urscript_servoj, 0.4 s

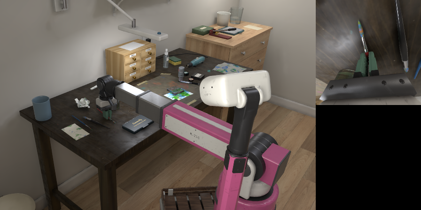R joints -44 92 124 124 0 -92 11, 504 550 762, -1 0 -100, -55 83 0, 7. Camera -904 453 1604, 87 -10 -49, -10 -99 3
servoj([-0.7704, 1.6043, 0.124, 0.124, 0.0065, -1.6062, 0.1846])
rq_move(236)

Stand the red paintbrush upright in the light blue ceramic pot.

servoj([-0.7718, 1.6457, 0.126, 0.126, 0.0059, -1.6481, 0.1948])
rq_move(255)
